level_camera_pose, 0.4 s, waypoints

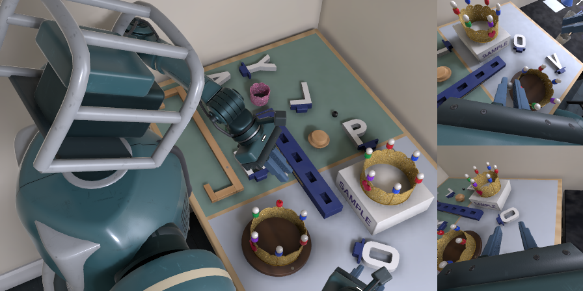R 283 1003 431, 48 59 64, 80 1 -60, 36. L 135 997 674, 61 74 -29, -44 0 -90, 13. Base. Camera 1145, -1 80 60, 100 1 0
R571751358548559564580501440036 L534749419561574471456500410013 B500500500

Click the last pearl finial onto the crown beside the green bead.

L532755410558573465448500414000 B499500500
